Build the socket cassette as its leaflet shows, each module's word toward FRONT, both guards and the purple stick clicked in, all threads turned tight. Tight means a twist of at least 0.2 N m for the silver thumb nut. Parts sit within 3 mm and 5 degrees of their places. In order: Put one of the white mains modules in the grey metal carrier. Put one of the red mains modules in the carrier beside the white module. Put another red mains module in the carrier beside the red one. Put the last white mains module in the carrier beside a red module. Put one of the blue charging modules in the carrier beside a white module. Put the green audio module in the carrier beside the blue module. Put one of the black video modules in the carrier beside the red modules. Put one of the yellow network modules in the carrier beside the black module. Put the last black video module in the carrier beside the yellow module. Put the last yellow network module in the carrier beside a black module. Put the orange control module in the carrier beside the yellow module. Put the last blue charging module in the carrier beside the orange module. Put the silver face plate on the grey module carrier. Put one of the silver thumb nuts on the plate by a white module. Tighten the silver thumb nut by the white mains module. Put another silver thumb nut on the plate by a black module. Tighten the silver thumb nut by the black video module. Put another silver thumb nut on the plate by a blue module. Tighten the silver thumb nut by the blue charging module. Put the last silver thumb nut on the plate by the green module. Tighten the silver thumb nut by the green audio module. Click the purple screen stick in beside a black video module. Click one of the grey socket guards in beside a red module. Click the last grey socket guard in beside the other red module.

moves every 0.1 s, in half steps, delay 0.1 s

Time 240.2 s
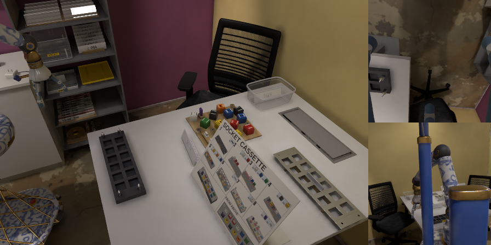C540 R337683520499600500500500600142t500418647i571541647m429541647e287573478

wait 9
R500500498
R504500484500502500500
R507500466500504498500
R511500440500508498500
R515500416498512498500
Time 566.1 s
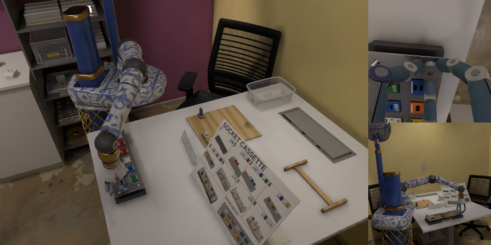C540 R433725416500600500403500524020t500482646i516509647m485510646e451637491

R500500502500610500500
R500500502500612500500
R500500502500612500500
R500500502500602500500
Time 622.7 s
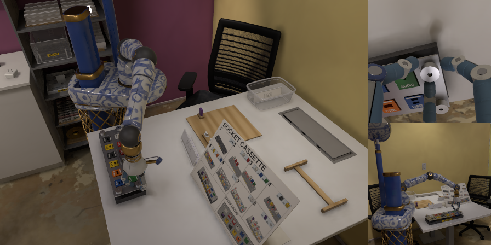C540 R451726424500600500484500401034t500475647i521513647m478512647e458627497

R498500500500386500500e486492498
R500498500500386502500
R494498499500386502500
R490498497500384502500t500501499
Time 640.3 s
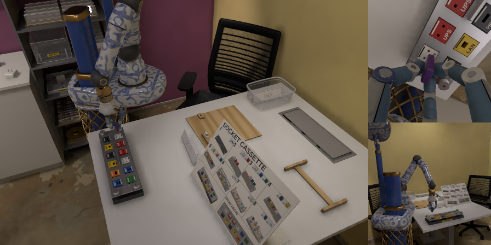C540 R412710494507600502406507466009t500486647i509506644m489507645e445583526

R443534497500500500500t499518490i498491497m510485492e474530451
R468532498t499519489e479524464
R486524500t499519489i498491497e487516479
R498514500t499517491i501493499m507487493e495508489
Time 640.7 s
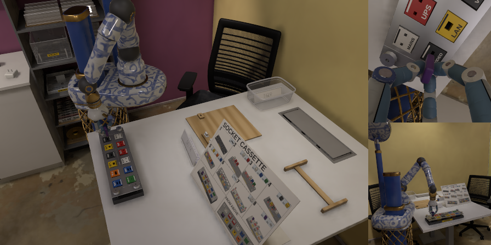C540 R403716493507600503406508466009t500486647i510506644m489507645e440588518

R502506500t499514493i502495500m505489495e500502496
Rt499514493
Rt499514492
Rt499516491
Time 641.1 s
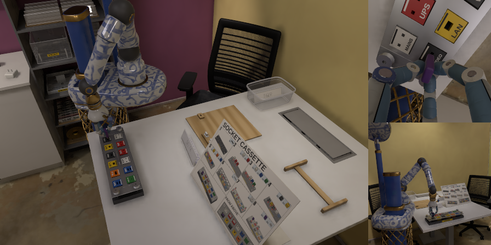C540 R403717493507600502406507466010t500485647i510506645m489507645e440589517

R500500500498506500500
R500500500496516500500
R500502500496522500500
R500502500494524501500
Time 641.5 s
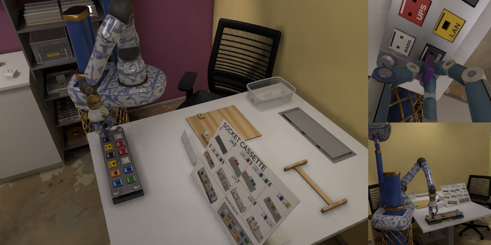C540 R403718493507600500403506475010t500486647i511506645m489507645e440588517

R500502500496520500500
R500500500498510500500
hold
hold
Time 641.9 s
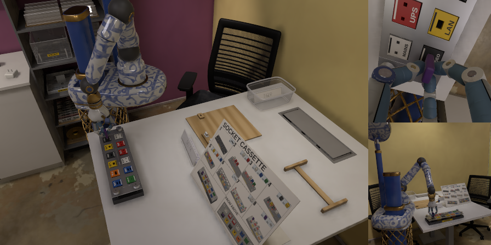C540 R403718493506600497401506484010t500486647i511506645m489507645e440588518

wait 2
R498502502
R498504502
R498506500
R500506500
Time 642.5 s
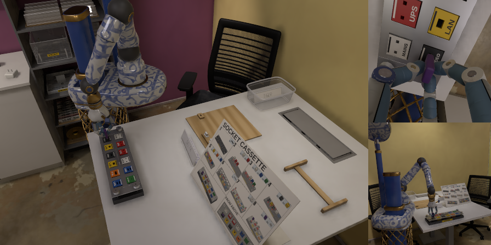C540 R403719493506600497402506484010t500486647i511506645m489507645e439588517

R502508500
R502510500t499516492i499493498m507488494
R500514500t499517491i497492497m508486493
R500500500t499518490i495491496m509485492
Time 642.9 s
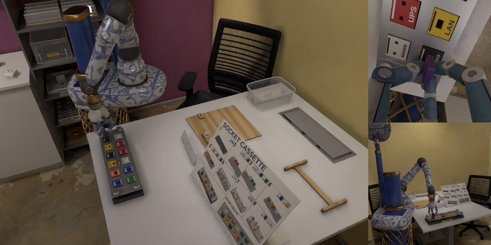C540 R403719493506600497401506484009t500486646i511506644m490507644e439589517

Rt500516492i487493491m514491491
hold
Ri487493492m514490491
Ri490492493m513488491
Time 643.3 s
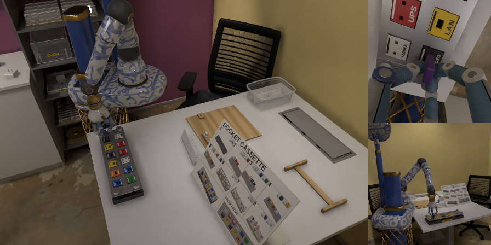C540 R403719493506600497402506484008t500486646i508507643m491509644e439589517

hold
R500498500t500512494i495493496m509489493
R500496500t500511495i497494498m507490495
R500494500
R500496500500504500500
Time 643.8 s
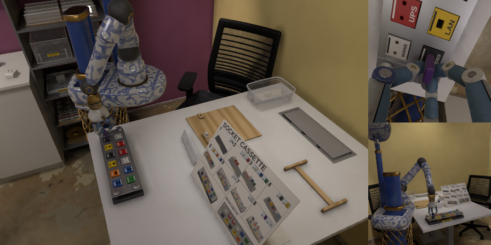C540 R403719493506600497402506484008t500486647i509506644m491508644e439588517

R500500502500508500500
R500504500
R500508500t500513494m506489495
R500508500
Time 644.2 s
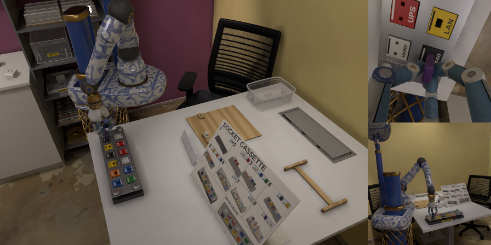C540 R403719493506600497401506487009t500485647i509506644m491508644e439589517

R500508500
R500512500t500514493i495493496m508488493
R500514500t500516491i492492494m511486491
R500512500t500517491i492491494
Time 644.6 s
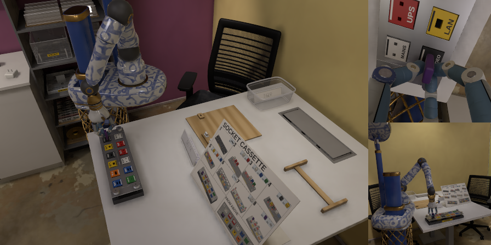C540 R403720493506600497401506487008t500486647i508506643m491508644e438589516

R500498500m511486491
Ri493491495
hold
R500500500
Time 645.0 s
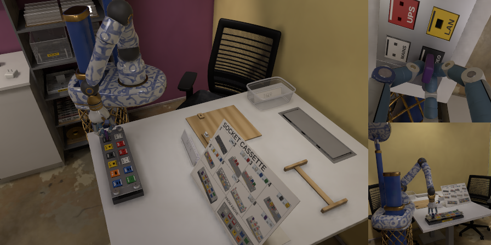C540 R403720493506600497401506487008t500485647i508505643m491507644e439589516

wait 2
R500502500t500513494i499495499m505489495
R500504500i500495499
R500508500t500515493i498494498m506488494
R500512500t500517491i495493496m508487493
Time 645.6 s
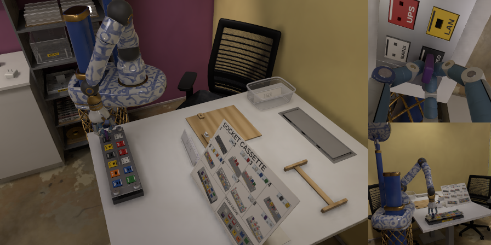C540 R403720493506600497401506487008t500485647i509505644m491507644e438589516

R500514500t500518490i494492495m510485491
R500516498t500518491
R502516498
R502514500
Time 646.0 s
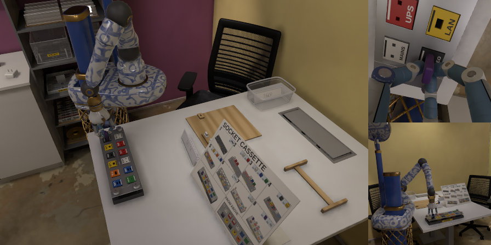C540 R403722493506600497401506487007t500486646i509505643m492507643e438590515

R500518500t500516492i489493493m513491492
hold
R502498498
hold
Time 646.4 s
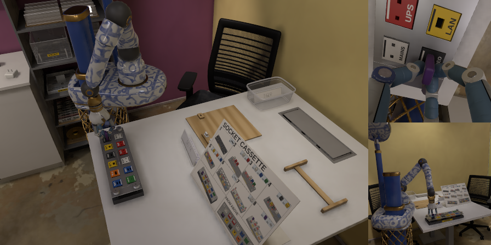C540 R403722494506600497401506487007t500486646i508506643m494508643e438590515

hold
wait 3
R502498498
R502494498
hold
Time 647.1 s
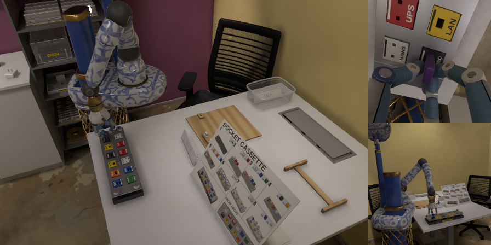C540 R403722494506600497401506487007t500486646i508506643m494508643e438590515

R500496498
hold
hold
R500500500
